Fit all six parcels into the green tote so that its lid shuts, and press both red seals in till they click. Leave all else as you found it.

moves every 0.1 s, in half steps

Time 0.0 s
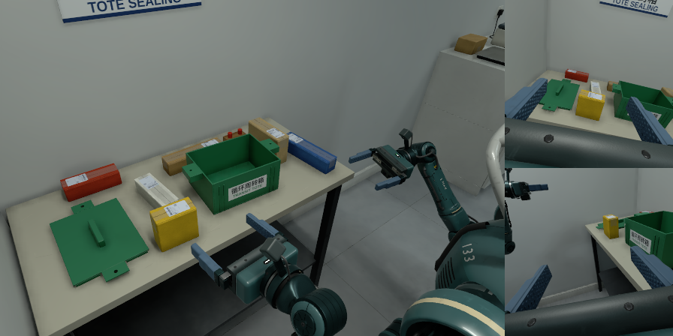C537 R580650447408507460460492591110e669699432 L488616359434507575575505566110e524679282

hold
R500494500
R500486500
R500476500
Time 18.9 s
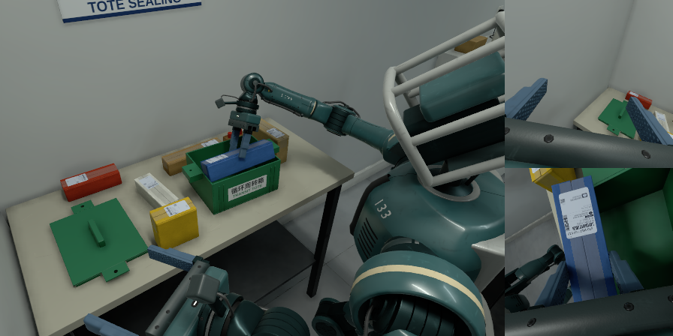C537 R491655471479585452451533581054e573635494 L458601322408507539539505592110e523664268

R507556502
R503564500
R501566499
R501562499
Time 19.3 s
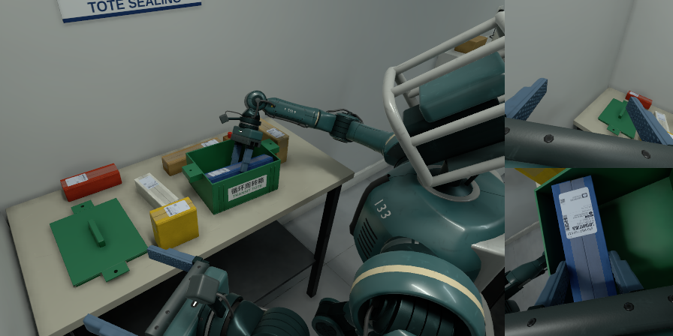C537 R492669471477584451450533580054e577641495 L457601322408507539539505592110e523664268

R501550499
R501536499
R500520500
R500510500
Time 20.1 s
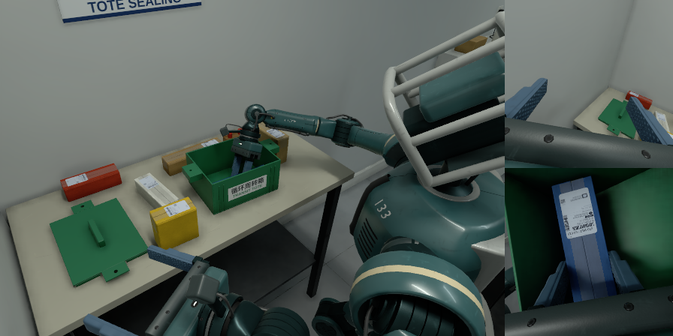C537 R492678470477584451450533580054e579645494 L457601322408507539539505592110e523664268

hold
R500500500500500500506
hold
hold
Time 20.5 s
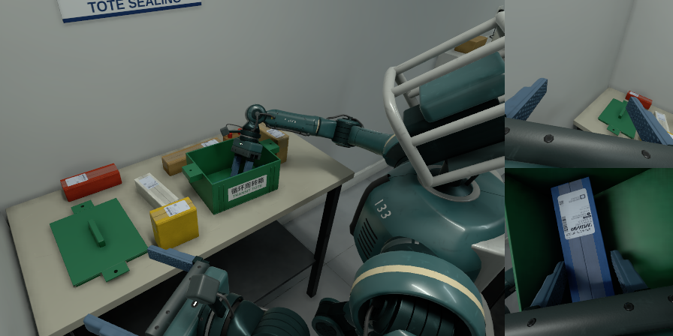C537 R492678470477584451450533580060e579645494 L458601322408507539539505592110e523664268

R500500500
hold
R500494500
R499488501
R499476501
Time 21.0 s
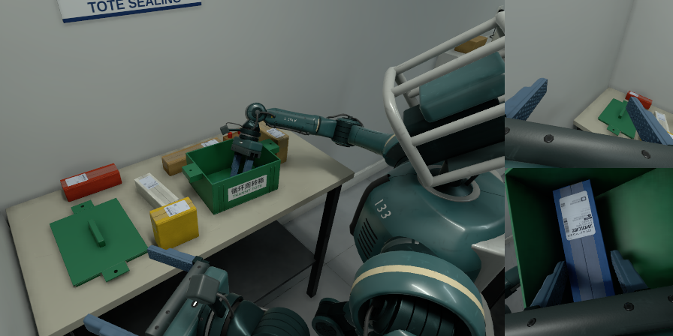C537 R492676471477584451450533580060e579645494 L458601322408507539539505592110e523664268

R500470503
R500472503
R499478501
hold
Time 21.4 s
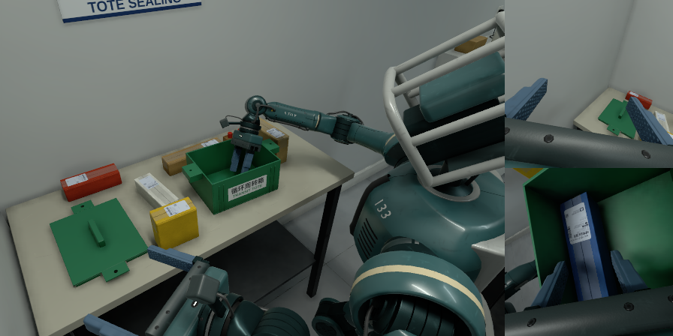C537 R492671471476584451450533580060e578642495 L458601322408507539539505592110e523664268

hold
R500500500
hold
R500498500
R500488500
R500474500
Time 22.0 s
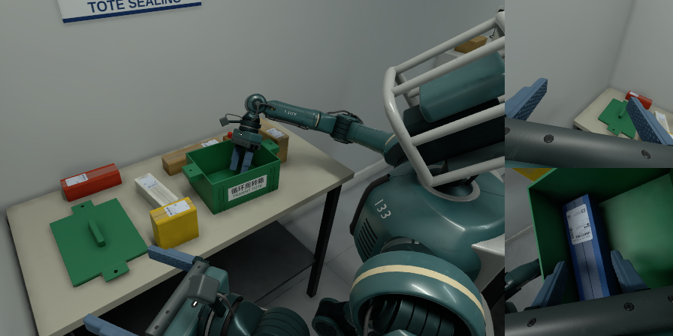C537 R492669471476584451451533580060e578642495 L457601322408507539539505592110e523664268

R500456508501500501500
R498442518504498504500
R493438541508496509500
R488444562515496514500
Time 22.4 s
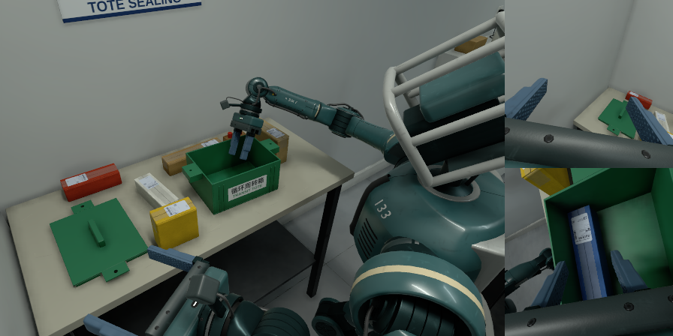C537 R491657478473585454448527581060e576637496 L458601322408506539539505592110e523664268

R486458569517496517500
R486468566515494516500
R491480551511496512500
R494488529507498507500
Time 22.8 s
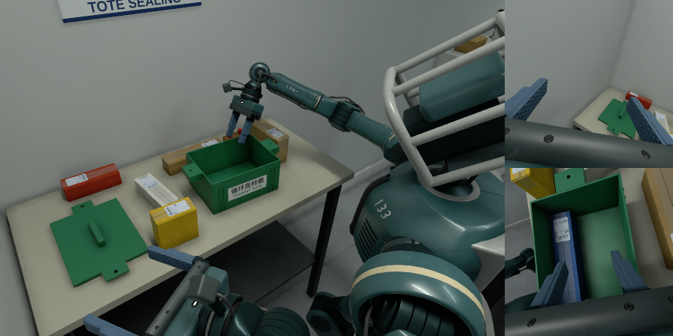C537 R488650490466586462443513581060e575631496 L458601322408507539539505592110e523664268

R496494514
R498498504
hold
hold
B504499500
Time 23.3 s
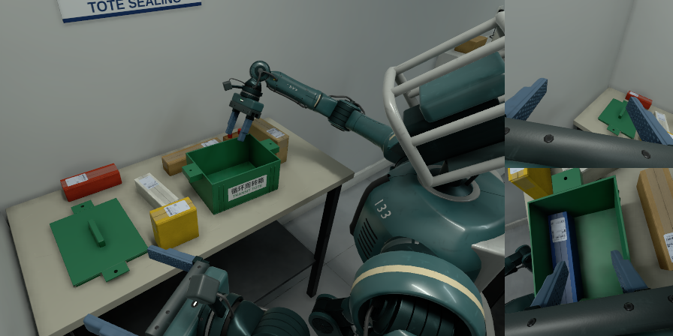C537 R488650491465586462443512581060e575631496 L458601322408507539539505592110e523664268

B516498499
B532496498
B544493497
B550492496
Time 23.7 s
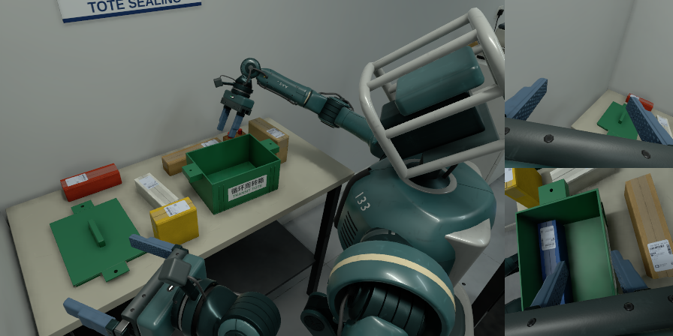C537 R478650498465586463443512581060e566631503 L447601329408506540540505592110e512664275

B548493496
B539495497
B523497499
hold
